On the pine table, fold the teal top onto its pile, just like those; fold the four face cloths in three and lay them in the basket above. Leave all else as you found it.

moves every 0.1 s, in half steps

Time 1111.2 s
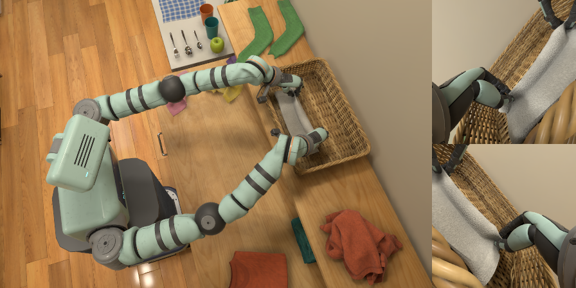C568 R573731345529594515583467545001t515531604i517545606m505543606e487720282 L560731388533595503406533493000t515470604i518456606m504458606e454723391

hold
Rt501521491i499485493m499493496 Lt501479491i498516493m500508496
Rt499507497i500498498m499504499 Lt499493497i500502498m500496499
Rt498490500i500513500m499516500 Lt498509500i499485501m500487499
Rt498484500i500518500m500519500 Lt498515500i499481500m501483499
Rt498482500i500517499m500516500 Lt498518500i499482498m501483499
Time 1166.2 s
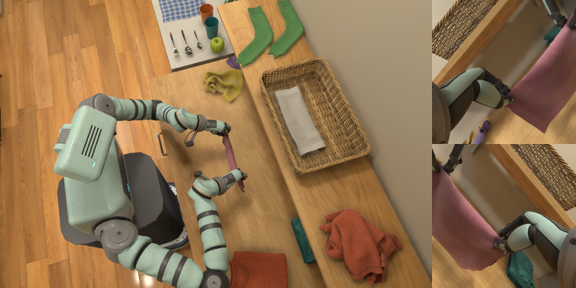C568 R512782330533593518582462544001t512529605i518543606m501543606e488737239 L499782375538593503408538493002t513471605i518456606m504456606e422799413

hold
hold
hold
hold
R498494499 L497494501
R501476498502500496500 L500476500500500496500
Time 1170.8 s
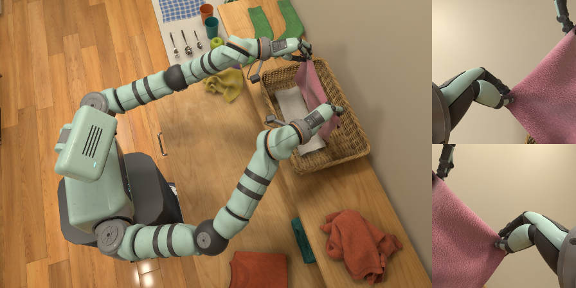C568 R571684345567564536557423531000t512530604i518543606m501543606e488705268 L559685390576565506435576496001t514470605i518456606m507456607e458724402

R507532503496500509500 L506532501498500510500
R502526501496500509500 L502528501498500508500
R498520499497500507500 L497522501499500506500
R496518500497500505500 L496518500499500506500
R494518499496500505500 L496516500499500506500
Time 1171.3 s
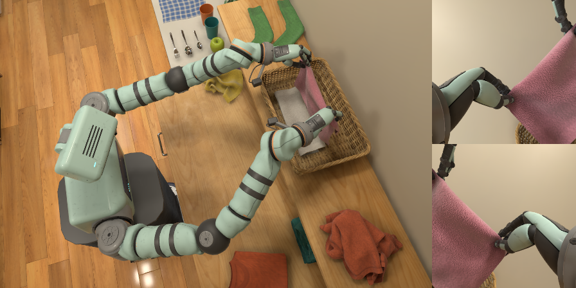C568 R573692345563570534562429533000t512530604i518543606m501543606e489708269 L560692390571570505430571495001t514471605i518456606m507456607e459726402

R494516499 L496516500500500504500
R496514498498500504500 L494514499500500504500
hold
L496500500
hold
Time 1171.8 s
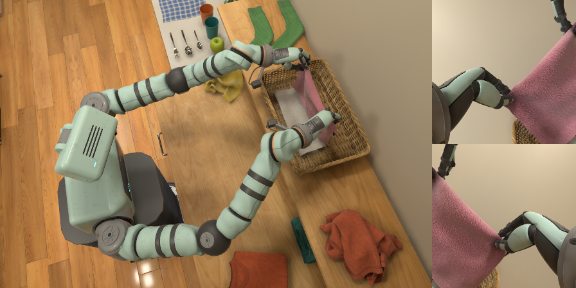C568 R573695345561572533563431534000t512530604i518543606m501543606e489709268 L560695390569572505428569495001t514471605i518456606m507456607e459728403

hold
hold
R496498500
hold
hold
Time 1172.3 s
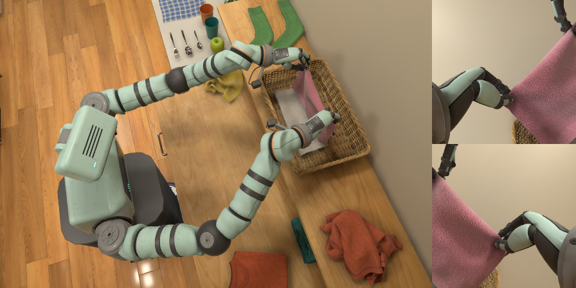C568 R573695345561572533563431534000t512530604i518543606m501543606e489709268 L560695390569572505428569495001t514471605i518456606m507456607e459728403

L494496499
hold
hold
hold
hold
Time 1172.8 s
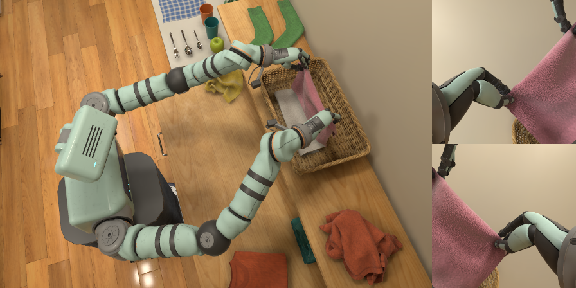C568 R572695345561572533563430534000t512530604i518543606m501543606e489709268 L559695390569572505428569495001t514471605i518456606m507456607e459728403

hold
hold
hold
hold
hold
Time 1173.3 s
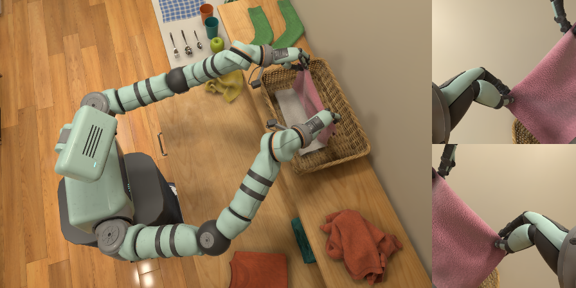C568 R572695345561572533563430534000t512530604i518543606m501543606e489709268 L559695390569572505428569495001t514471605i518456606m507456607e459728403

hold
hold
hold
hold
hold
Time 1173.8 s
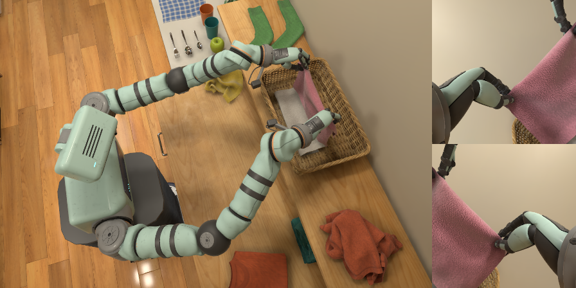C568 R572695345561572533563430534000t512530604i518543606m501543606e489709268 L559695390569572505428569495001t514471605i518456606m507456607e459728403

hold
hold
hold
hold
hold
hold
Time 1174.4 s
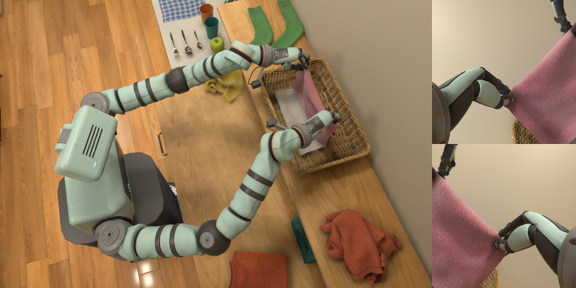C568 R572695345561572533563430534000t512530604i518543606m501543606e489709268 L559695390569572505428569495001t514471605i518456606m507456607e459728403

R492504498498500504500 L492504498499500502500
R488510497497500505500e499498497 L487510499499500506500
R484512497497500507500e498498495 L486512498500500509500
R482512496495500506500e501498498 L485514495500500509500
R482514496494500508500 L483514494498500508500
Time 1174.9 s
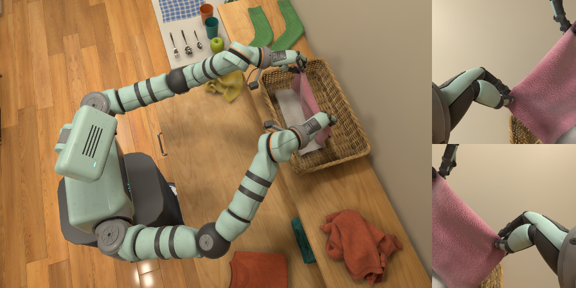C568 R570698345558576531567435536000t512530604i518543606m501543606e489708266 L557699390565576505424565495001t514471605i518457606m507456607e459730403

R483514494496500509500 L482514496498500508500
R482514496496500509500 L480514495499500511500
R480514495496500509500 L480514495499500511500
R478514494496500509500 L478514494499500511500
R477514494493500510500 L477514494499500511500
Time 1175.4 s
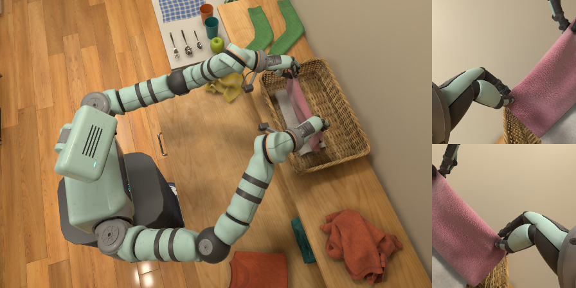C568 R565703343551581528572442538001t512529605i518543606m501543606e489708263 L552703388558582504419558494001t514471605i518457606m507457607e459733404

R475514493493500510500 L477514494499500513500i498519491
R474514495495500511500 L475514493499500513500
R472514494494500513500 L473514492499500513500
R470514493491500514500 L471514491500500515500
R468512492491500514500 L468514492499500517500t502474488e500500500
